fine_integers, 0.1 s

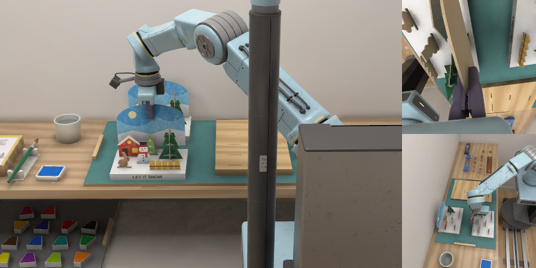R 515 453 140, 0 -1 -100, 100 2 0, 1. Camera -1137 251 846, 91 4 -42, 3 -100 -2
51516,45315,14011,22010,22369,-83,73

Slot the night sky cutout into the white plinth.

51531,45287,13990,22060,22321,-80,0
